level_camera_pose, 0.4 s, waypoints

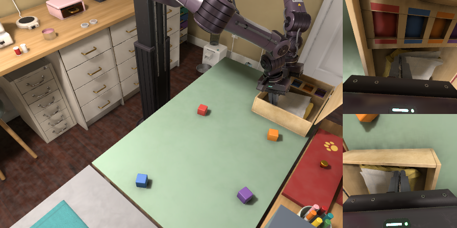R 422 707 745, 28 96 -8, -73 26 63, 3. L 500 707 837, 12 96 -26, 74 -26 -63, 4. Base. Camera 759, -1 72 70, 100 1 0
R606677436528596492427526563003 L625677459512596474574474437004 B500500500

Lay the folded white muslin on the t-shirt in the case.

R605677436528596492427526563013 L625677459512596474574474437012
